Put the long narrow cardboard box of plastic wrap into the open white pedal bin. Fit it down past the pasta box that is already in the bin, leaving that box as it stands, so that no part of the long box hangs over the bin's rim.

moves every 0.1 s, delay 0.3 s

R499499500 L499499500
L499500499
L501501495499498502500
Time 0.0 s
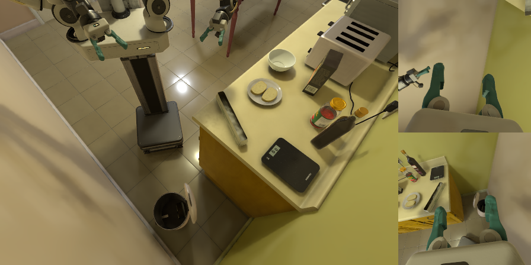C563 R428608379558551437429495430072e321566419 L509633427459531414588487454072e484553475

L504505488497495504500e510505496
L508510481496491507500e517509491
L511517474496488510500e523514485
L513525470498484512500e527518478
R499500500 L514536468501481514500e529522470
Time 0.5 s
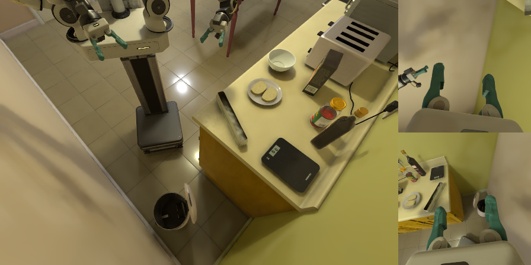C563 R428608379558552437429495430072e321566419 L510634425461529413589489456072e486554475

L513548470506479514500e529526461
L511559476511478514500e525530452
L509566485516478511500e517531446
L507570495521479507500e509533442
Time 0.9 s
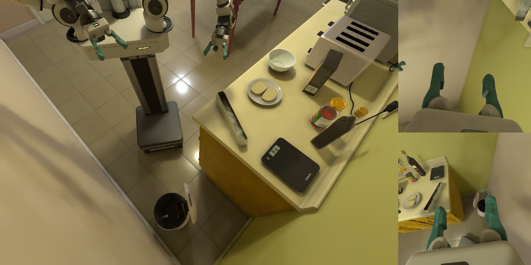C563 R428608379558552437429495430072e321566419 L515643414474521406597502474072e496560467

L507569505524481502500e501532440
L507562513524484498500e494531442
L509551518523486494500e487528448
L511538520521489492500e484524457
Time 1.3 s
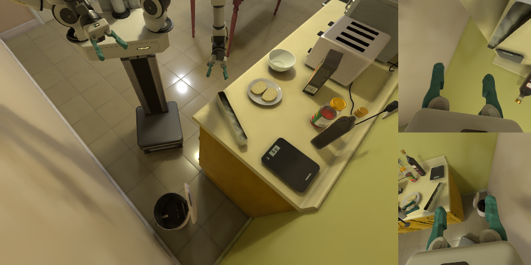C563 R428608378558552437429495430072e321567419 L519668407496536407598520504072e504573447

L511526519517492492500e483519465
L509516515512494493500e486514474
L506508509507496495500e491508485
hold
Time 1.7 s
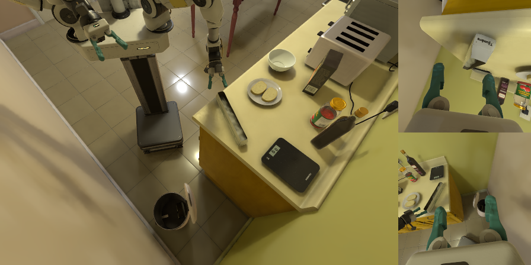C563 R428608378558552437429495430072e321567419 L523689412515561422596510526072e500584427

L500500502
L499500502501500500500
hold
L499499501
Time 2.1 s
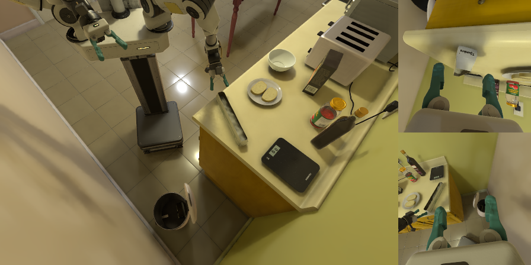C563 R428608378558552437429495430072e321566419 L526693416523568430595500532072e497588421

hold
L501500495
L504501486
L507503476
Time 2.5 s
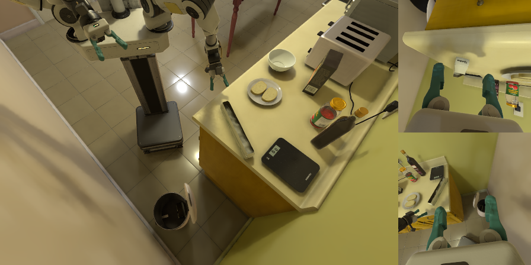C563 R428608378558552437429495430072e321566419 L526694416523568431595500532072e497588420

L509505470
L510507468500499500500
L509509468
L509512468
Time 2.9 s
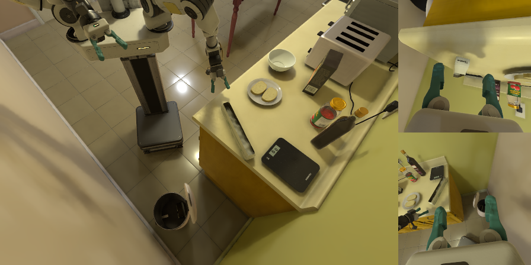C563 R428608378558552437429495430072e321566419 L527694411523568431595500532072e495588419

L509515470
L509516474
L507515478
L505511485e501510498
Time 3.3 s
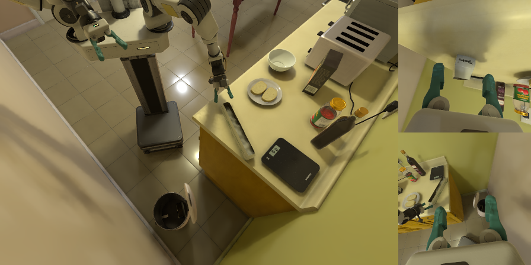C563 R428608378558552437429495430072e321566419 L531699398523569431595501532072e493591416

L503508491e502507500
L501504496
hold
hold
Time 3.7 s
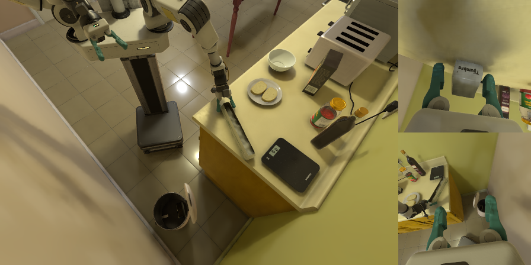C563 R428608378558552437429495430072e321566419 L534705389523569431595501532072e493597414

L499499500500500499473
hold
hold
hold
hold
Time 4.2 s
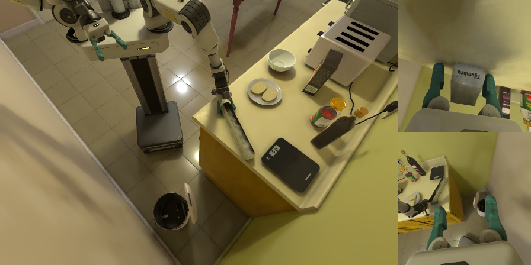C563 R428608378558552437429495430072e321567419 L535706387524568431595500532072e493598414

hold
hold
hold
R496499493500501500500 L494498499499498503493
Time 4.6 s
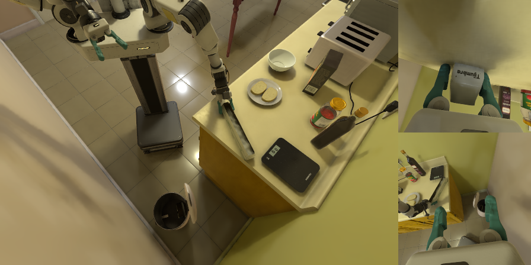C563 R428608378558552437429495430072e321567419 L535706387524568431595500532051e493598414

R492499484500502500500 L488497497497495506504
R487499476500503500500 L481495494496492510500
R484499473500504500500 L476493493496491513500
R482499472500505500500 L473490492495490515500
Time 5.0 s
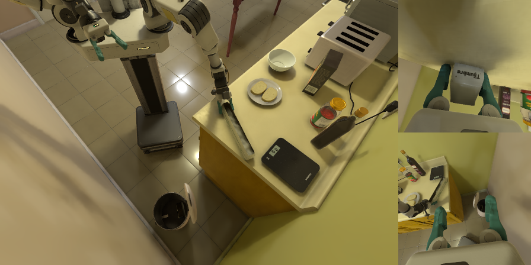C563 R428608377558552437429495430072e321567419 L534706387524568431594501533050e493598413

R480499473500505500500 L472488492495490515500
R479499475499504500500e493503506 L474486492494489515500
R477499476499504500500e493503507 L475485492494490516500
R475499477500505500500 L475483492494489516500
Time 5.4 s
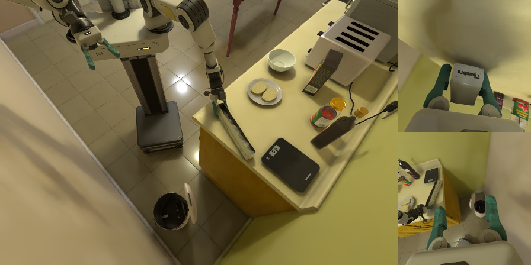C563 R423608367555552434425495434072e319569420 L526704384522569431588517545049e491593414

R474499478500505500500 L476482492495489516500
R476499481500505499500 L477481493496489516500e499480511
R478499485500504500500 L479479493496490516500
R482499490500503500500 L480478494496490516500
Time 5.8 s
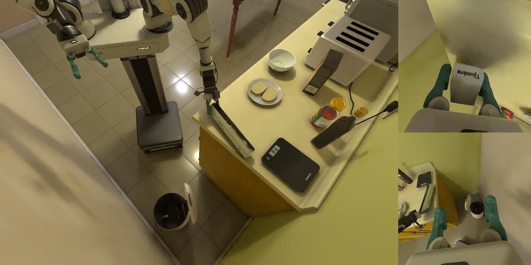C563 R414608357551552431422495438072e316570422 L516699381518569429574538556049e490586415

R487499494499502500500 L482477495496490516500
R492499497 L483476496496489516500
R497499500 L485475496496489516500
L487474496496489516500
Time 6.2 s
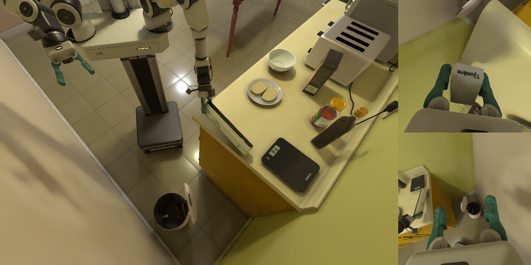C563 R406608350547552429418495442072e313572425 L508691378514569429554555564049e489578420

L489473497496489516500
L491473498497489516500
L493473498497489516500
L496473499497489516500
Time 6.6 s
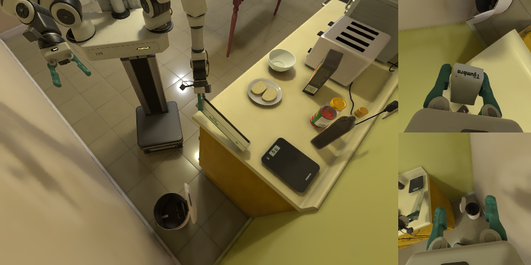C563 R404608349547551428418495443072e312573426 L502682376509569428529567568049e487569426

L497473500497489515500
L499473501498489516500
L501473501498489516500
L504474502498488516500e498488523
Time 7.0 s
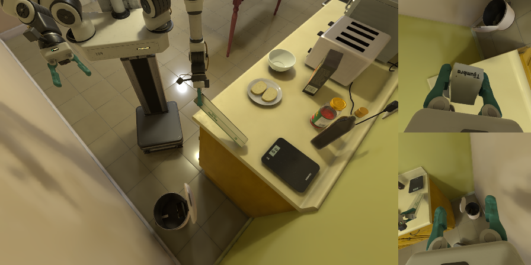C563 R404608349547551428418495443072e312573426 L499672375505569428503572569049e485561434

L506474503498488515500e497489522
L508475504498488515500e496491520
L510476504498489515500e494492517
L511477504499490514500e493493514
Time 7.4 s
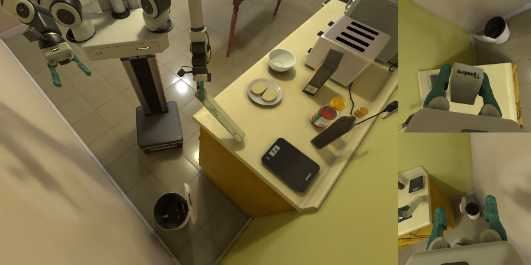C563 R404608349547551428418495443072e312573426 L499662375501569428476570567049e483555443

L511478504499490513500e492494511
L510481504499491511500
L509484504499493508500
L506485503
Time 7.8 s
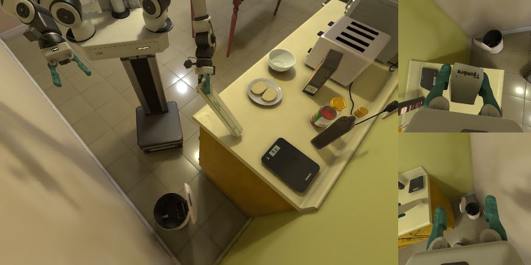C563 R404608349547551428418495443072e312573426 L502653376498569428452563561049e481552450

L502486502
L500490501
L499495501
L499498501500500500500
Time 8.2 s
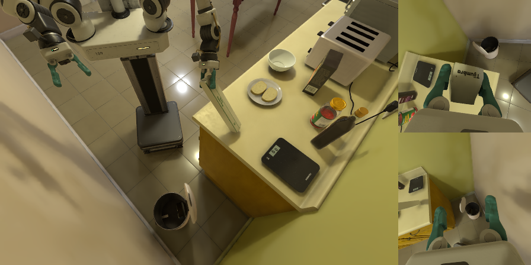C563 R404608349547551428418495443072e312573425 L506647378496569427439556556049e477550453

hold
hold
L500498502499500499500
hold
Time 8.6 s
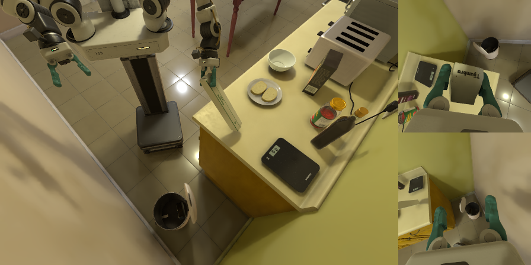C563 R404608349547551428418495443072e312573425 L506645378496569427439556556049e476549453

hold
hold
hold
hold
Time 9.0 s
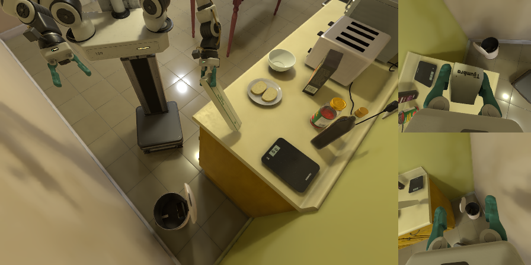C563 R404608349547551428418495443072e312573426 L506645378496568427439556556049e476549453

R499498502 L500497501
hold
hold
L499498501499500499500
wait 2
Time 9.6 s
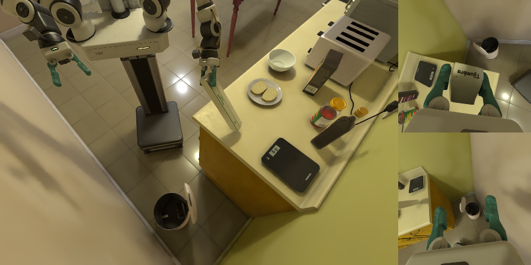C563 R404607349547551428418495443072e312573426 L506645378496569427438556556049e475549453

L494496493
L488494484500499500500
L481492472500498501500
L476491463499497502500
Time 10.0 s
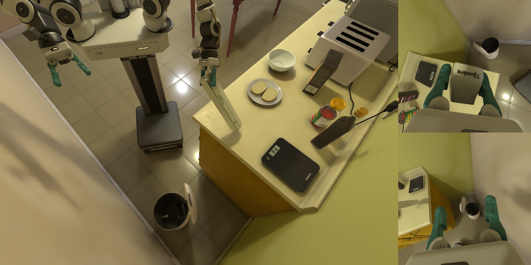C563 R404607349547551428418495443072e312573426 L506645377496568427439556556049e475549454

L471491456498497503500
L469492454499496504500
R499499502 L468493452499494505500
L468494451499493506500
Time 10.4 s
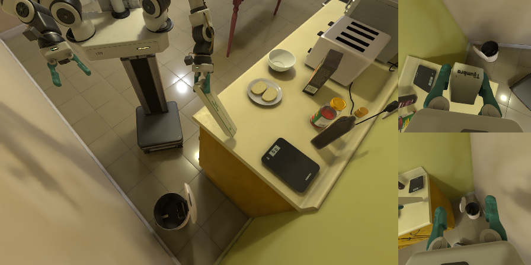C563 R404607349547551428418495443072e312573426 L498643365497569427436554554049e474549451

L468497452499493507500
L469500452499492507500
L468503452499491508500
L468504452499490508500
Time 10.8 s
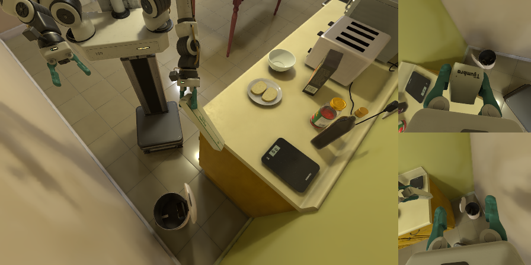C563 R404607349547551428418495443072e312573426 L486641346498568427427549548049e476552442

L469506452499489509500
L470507453499488509500
L471508454499488510500
L472508455498487510500
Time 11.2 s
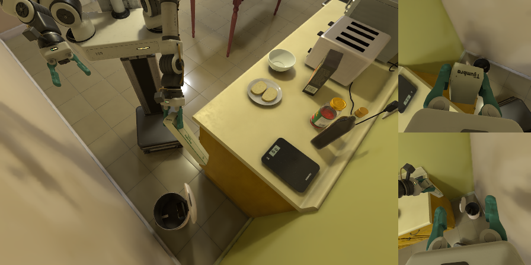C563 R404608349547551428418495443072e312573426 L473644327499569427417540539049e471558428

L473509456498487511500
L473508457499486511500
L473508458499486512500
L474506459499486512500
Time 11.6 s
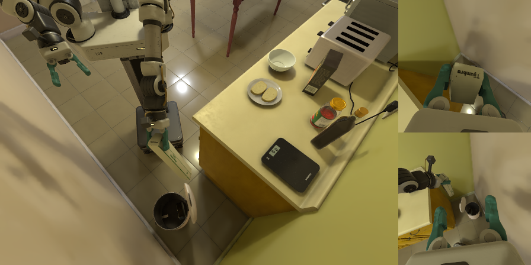C563 R404608349547551428418495443072e312573426 L461648309501568427407527524049e463568414

L477505464499487511500
L480502469499488510500
L485501477498491508500
L491499484498493506500
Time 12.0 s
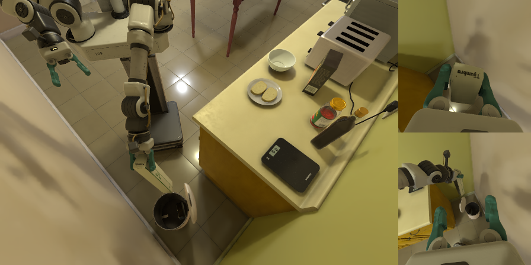C563 R403608349547551428418495443072e312573426 L450651292503569428401511506049e455583403

L497499493
hold
hold
hold
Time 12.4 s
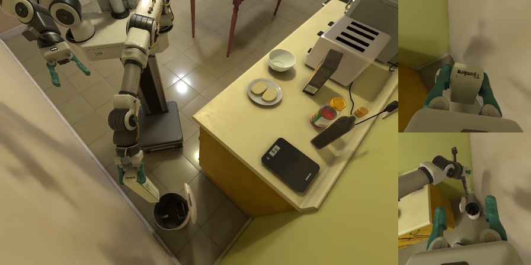C563 R403608349547551428418495443072e312573426 L444652283505569428400501494049e450601398

hold
hold
hold
L502498504500500501500
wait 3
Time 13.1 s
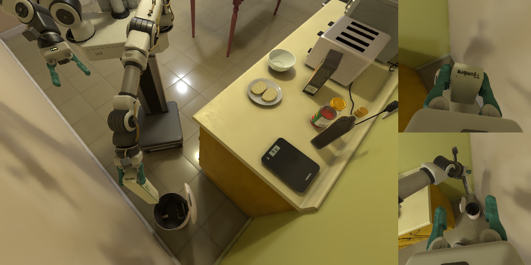C563 R403608349547551428418495443072e312573426 L444653283505569428400501494049e449603398

hold
R501500502
R501502502e502502499 L500501502e501508499
R501506502e502505499 L500505502e501511499
R500509501e501510499 L501509503e501514500
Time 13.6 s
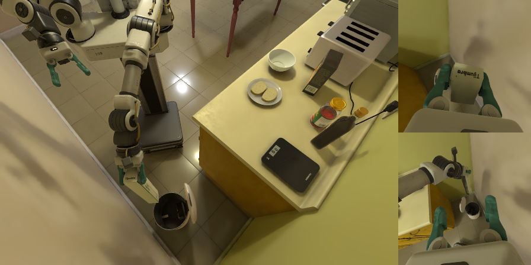C563 R403608349547551428418495443072e312573426 L445652283504569428400500494049e450602398

R500512501e501514499 L501511503e500516500
R500516502e501518499 L501515503e500520500
R501519502e501520498 L501518502e500524500
R501523502e501521497 L501521502e500526499
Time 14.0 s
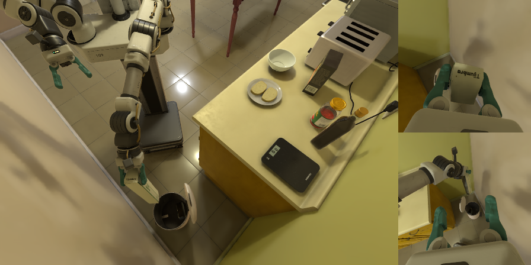C563 R403611349547551428418495443072e312575426 L445656283504569428400500494049e450605398

R501526502e501522497 L501525503e499527499
R501526502e501523497 L501525503e499527499
R500524502e501523498 L500524503e499527500
R500523501e501523498 L500522502e499527500
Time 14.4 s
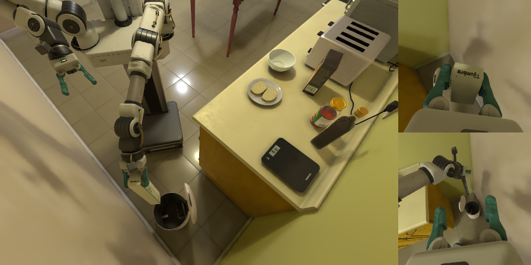C563 R403619349547551428418495443072e312582426 L445664283504569428400500494049e450613398

R500522501e501523498 L500521503e500526500
R501521502e501523498 L500520503e500525500
R501522502e501523499 L501521503e500525500
R501522502e501524499 L501521502e500527500
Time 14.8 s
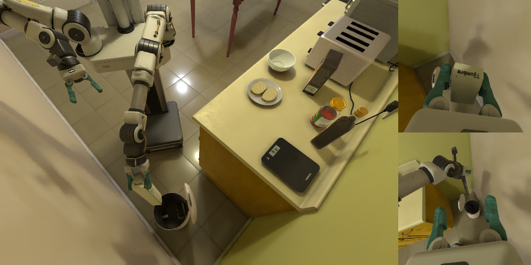C563 R403629349547551428418495443072e312591426 L445674283504569428400500494049e450622398

R500525501e501525498 L501524502e500528500
R500523501e501524498 L501522502e499527500
R500524502e501524498 L500523503e499526500
R501522502e501523499 L500521503e500525500
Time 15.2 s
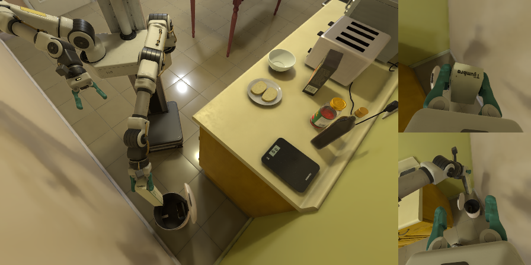C563 R404638349547551428418495443072e312601426 L445683283504569428400500494049e450631398

R501523502e501524498 L500522503e500527500
R501523501e501524498 L501523502e500528500
R500523501e501524498 L501523502e499527500
R500522502e501523499 L501522502e500526500
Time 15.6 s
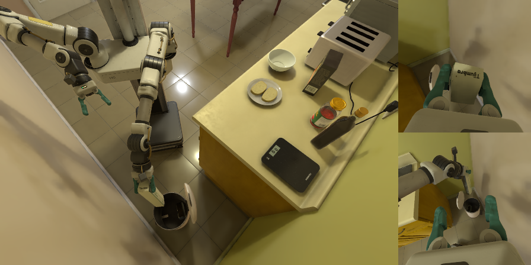C563 R403648349547551428418495443072e312610426 L445693283504569428400500494049e450641398

R500523502e500523498 L500521502e500526500
R501521502e501522498 L500519503e500524500
R501522501e501523498 L501521503e500525500
R501523501e501524499 L501523502e499526500
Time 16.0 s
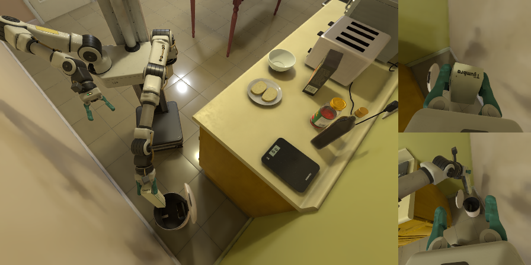C563 R403657349547551428418495443072e312620426 L445702283504569428400500494049e450651398

R500523502e501524499 L501523502e499527500
R500523502e500524499 L500522502e499527500
R500523502e501524498 L500522502e500526500
R501522501e501523498 L500521502e500525500
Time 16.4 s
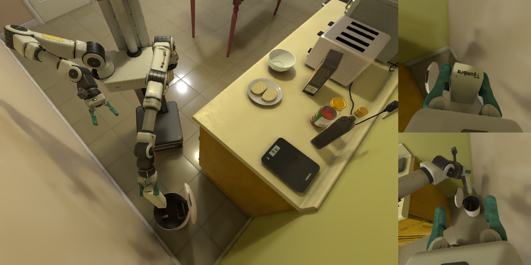C563 R404667349547551428418495443072e312629426 L445712283504569428400500494049e450660398

R501522501e501522498 L501521502e500525500
R501521501e501522499 L501520502e500524500
R500521502e501523499 L501520502e500524500
R500520502e501523499 L500520502e500524500
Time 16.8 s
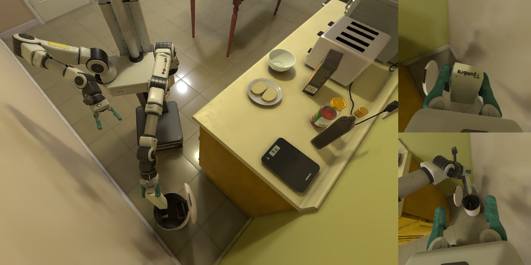C563 R404676349547551428418495443072e312638426 L445721283504569428400500494049e450669398

R500522502e501523498 L500522502e500525500
R501522501e501522498 L500522502e500525500
R501522501e501522498 L501521502e500524500
R501522501e501522499 L501520502e500524500
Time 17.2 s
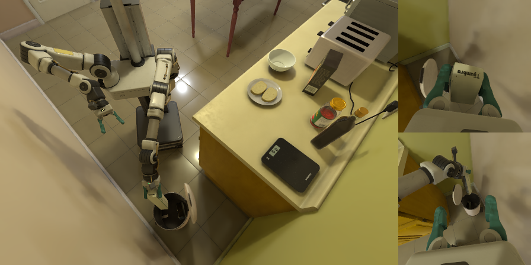C563 R403685349547551428418495443072e312647426 L445729283504569428400500494049e450678398

R500522502e501523499 L500520502e500524500
R500521502e501523499 L500521502e500525500
R500521501e501523499 L500521502e500524500
R500521501e501523499 L501520502e500524500
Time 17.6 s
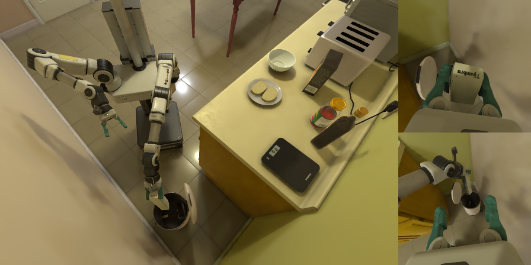C563 R404694349547551428418495443072e312656426 L445738283504569428400500494049e450687398

R501519501e501522499 L501518502e500523500
R501515501e501521500 L501515502e500521500
R501512501e501517500 L500512502e500517500
R500509502e501511499 L500507502e499513500
